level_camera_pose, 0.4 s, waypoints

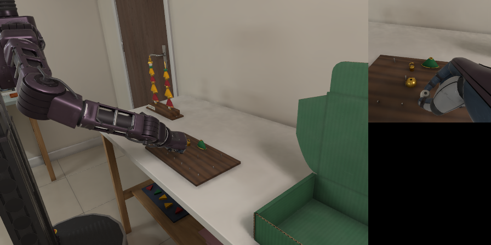R -72 407 778, -19 82 54, 94 0 34, 5, tips 13 26 104, 13 51 105, 5 37 56, -8 33 51, -18 33 46. Base. Camera 458, -3 38 93, 100 9 0
R482602445481582554594500534005t500500500i500500500m500500500r500500500l500500500 B500500500

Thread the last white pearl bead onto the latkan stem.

R481586463478582553593500538000t501509497i501491497m500500497r499501499l500501499
